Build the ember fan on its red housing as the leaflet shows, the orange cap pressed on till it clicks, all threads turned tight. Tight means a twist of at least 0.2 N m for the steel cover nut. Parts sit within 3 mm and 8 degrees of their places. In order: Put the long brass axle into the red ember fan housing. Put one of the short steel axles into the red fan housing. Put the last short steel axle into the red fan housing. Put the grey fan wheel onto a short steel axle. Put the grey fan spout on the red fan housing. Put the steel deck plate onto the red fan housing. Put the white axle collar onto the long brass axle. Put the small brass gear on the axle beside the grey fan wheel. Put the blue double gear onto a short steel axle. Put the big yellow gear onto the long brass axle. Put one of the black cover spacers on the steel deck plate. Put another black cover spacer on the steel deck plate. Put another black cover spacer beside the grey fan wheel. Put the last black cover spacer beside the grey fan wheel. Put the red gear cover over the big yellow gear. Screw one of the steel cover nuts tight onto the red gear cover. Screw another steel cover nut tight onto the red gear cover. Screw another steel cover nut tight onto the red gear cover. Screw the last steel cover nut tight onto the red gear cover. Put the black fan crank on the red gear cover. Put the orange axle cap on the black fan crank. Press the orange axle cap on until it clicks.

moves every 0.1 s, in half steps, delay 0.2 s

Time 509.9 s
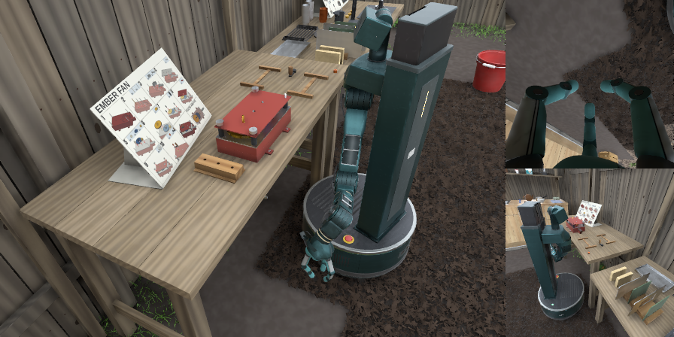C538 R538784446503597477600498507041t500471652i525514652m475514652e572744521

R500542500e500542500
R500542500e500542500
R500540500e500542500
R500540500e500542500
R500540500e500542500
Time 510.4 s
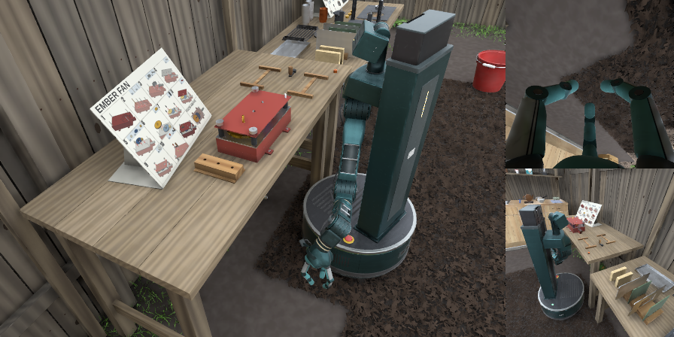C538 R538795446503597477600498507041t500471652i525514652m475514652e572755521

R500544500e500542500
R500542500e500542500
R500540500e500542500
R500542500e500542500
R500540500e500542500
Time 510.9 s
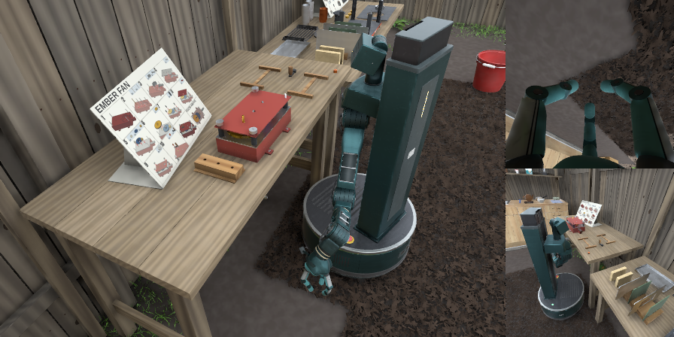C538 R538807445503597477600498507041t500471652i525514652m475514652e572767521

R500544502e500542500
R500542500e500542500
R500540500e500542498
R500532500e500542498
R500526500e500536498
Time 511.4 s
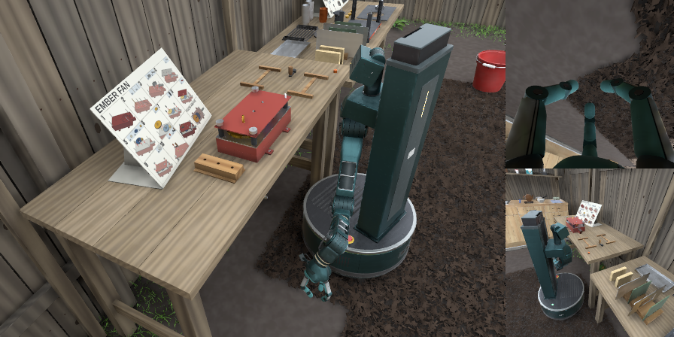C538 R538818446503597477600498507041t500471652i525514652m475514652e572778521

R500518500e500524498
R500512500e500512500
Re500504500
hold
hold
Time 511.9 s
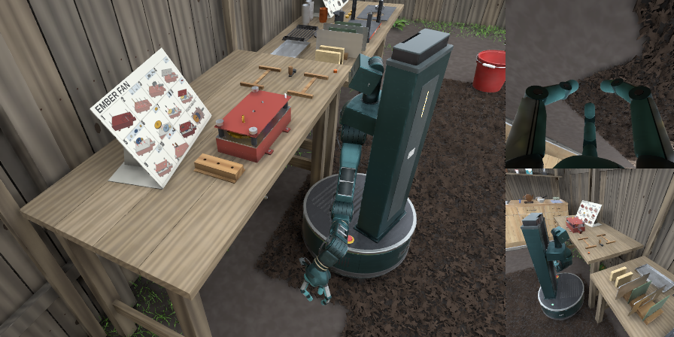C538 R538822446503597477600498507041t500471652i525514652m475514652e572783521

R494502510502502500500
R488502521503504497500
R477502538505508495500
R467504556509512494500
R459506576511514494500
R456508589511516494500
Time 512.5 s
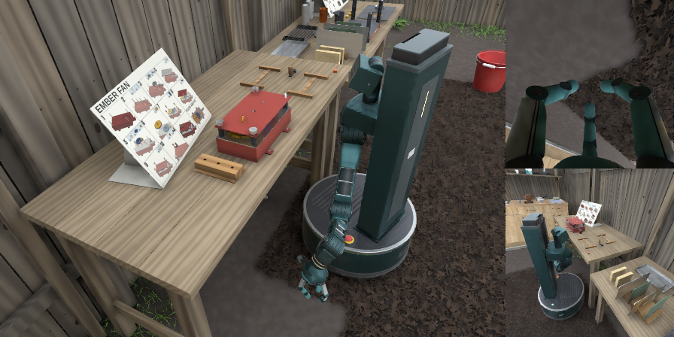C538 R534822451505598479600496503041t500471652i525514652m475514652e570785524

R456508598511518494500
R458510601511520496500
R461510603511520496500
R461510603510520498500
R463508602508520498500
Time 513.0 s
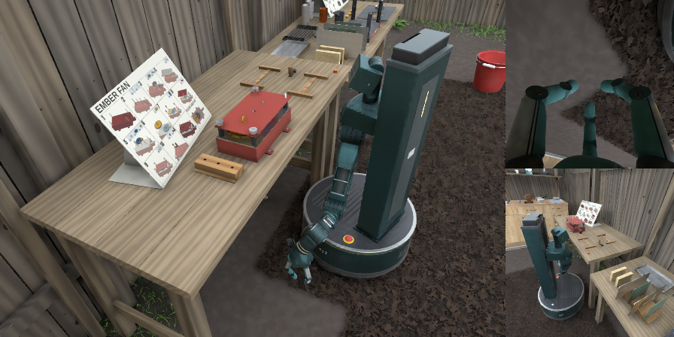C538 R523824477507599488599491486041t500471652i525514652m475514652e566791536

R465508604508520498500
R466508606508520498500
R466508606508520498500
R466508606508520498500
R467506605507520496500
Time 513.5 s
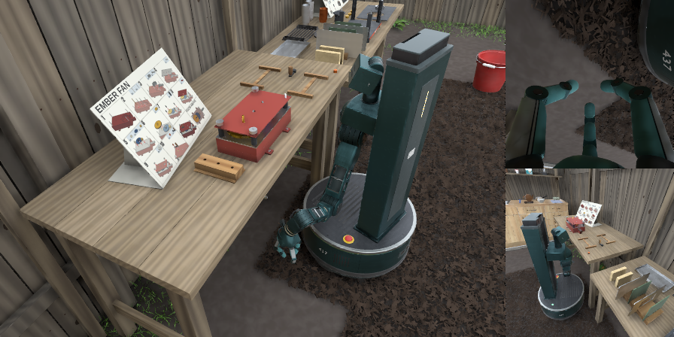C538 R514826504508599493594490467041t500471652i525514652m475514652e565797549

R469506605505520497500
R469504605505520497500
R470506607505520497500
R470506607503520497500
R474508606503518497500
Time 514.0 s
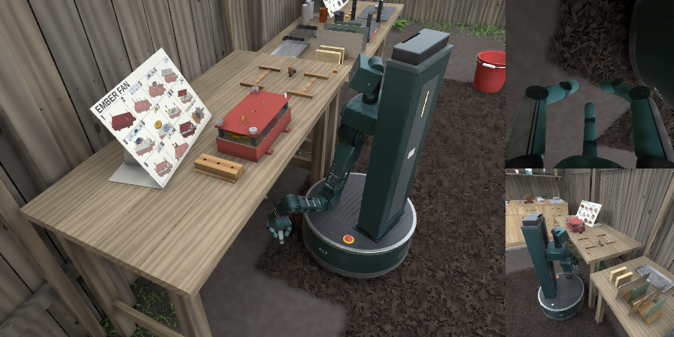C538 R505828533510599496586489450041t500471652i525514652m475514652e563799560

R476508607503518497500
R476508607503518497500
R478510609503518497500
R480514609503518497500
R482516608502520498500
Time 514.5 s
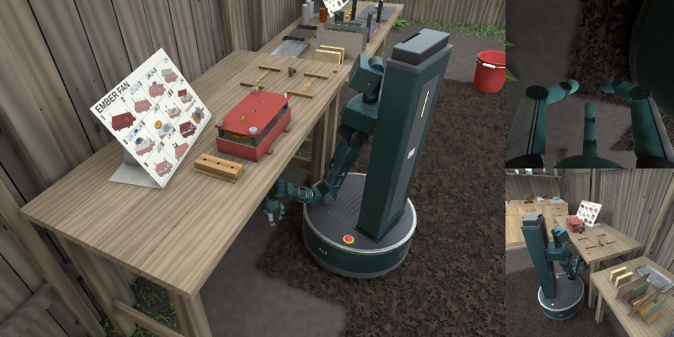C538 R498830561512599496576488436041t500471652i525514652m475514652e562800569

R482518608502520500500
R484522608504518499500
R486526605504518499500
R488528605502518502500
R488532605502518502500
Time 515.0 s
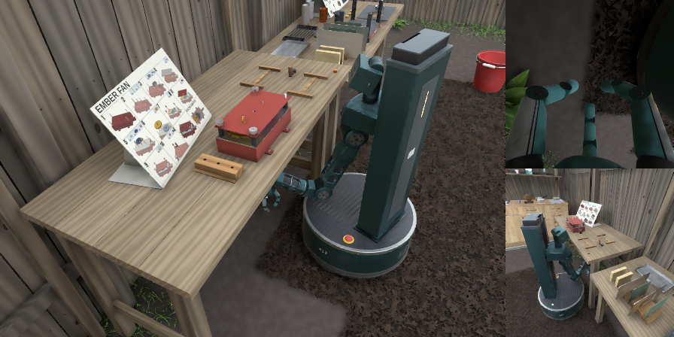C538 R494835590514599495563487423041t500471652i525514652m475514652e558799578

R487536603504518501500
R489542601505520503500
R491546600505520505500
R492550598506518507500
R494554595506518509500
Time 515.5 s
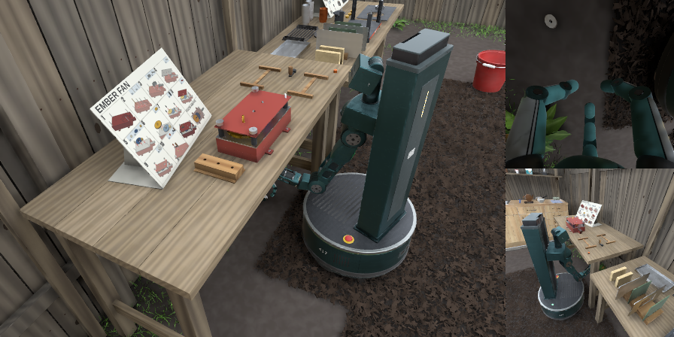C538 R491845618512599494549489413041t500471652i525514652m475514652e554797587

R497558591508518510500
R498560584509516512500
R498560566508512510500
R499554543506508509500
R498542521
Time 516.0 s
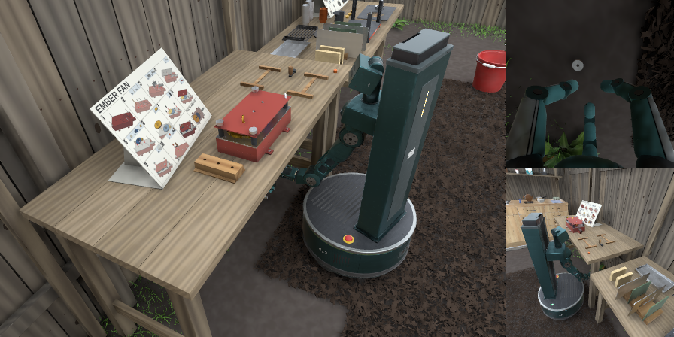C538 R490860642503600498535497406041t500471652i525514652m475514652e551793596

R499530506
R500516498
R500506498
hold
hold
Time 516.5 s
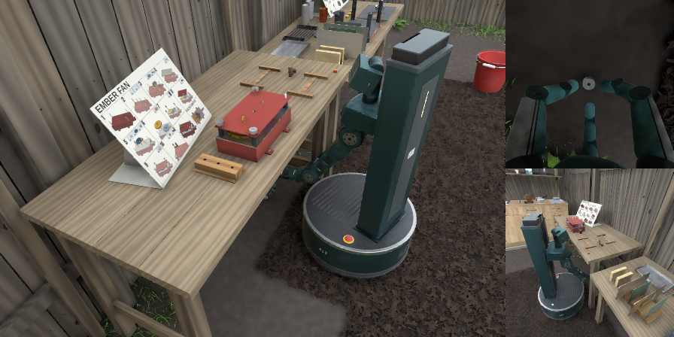C538 R490868646500600500533500406041t500471652i525514652m475514652e550792598

R498508500
R498518500
R498532500
R498540500
R500536500
